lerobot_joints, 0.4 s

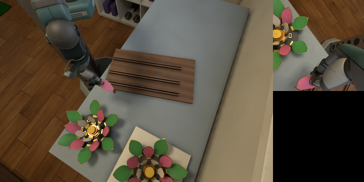R joints 84 27 108 45 125, 134 -492 215, 53 -29 -80, -70 38 -60, 0, tips 15 37 125, 21 50 125, 4 55 125. Torso joints 686. Base. Camera 256 -769 710, 4 39 -92, 98 -19 -4
{"j1.pos": 83.6, "j2.pos": 27.2, "j3.pos": 108.0, "j4.pos": 44.7, "j5.pos": 125.2, "grip.pos": 0, "thumb_x.pos": 14.8, "thumb_y.pos": 37.4, "thumb_z.pos": 124.7, "index_x.pos": 21.3, "index_y.pos": 49.7, "index_z.pos": 125.3, "middle_x.pos": 4.2, "middle_y.pos": 54.7, "middle_z.pos": 125.1, "t1.pos": 686.0, "forward.pos": 0.0, "left.pos": 0.0, "turn_left.pos": 0.0}

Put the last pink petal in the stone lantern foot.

{"j1.pos": 92.1, "j2.pos": 32.5, "j3.pos": 105.4, "j4.pos": 42.1, "j5.pos": 159.0, "grip.pos": 0, "thumb_x.pos": 17.5, "thumb_y.pos": 47.3, "thumb_z.pos": 121.7, "index_x.pos": 20.9, "index_y.pos": 48.8, "index_z.pos": 123.7, "middle_x.pos": 4.3, "middle_y.pos": 53.0, "middle_z.pos": 123.9, "t1.pos": 686.0, "forward.pos": 0.0, "left.pos": 0.0, "turn_left.pos": 0.0}
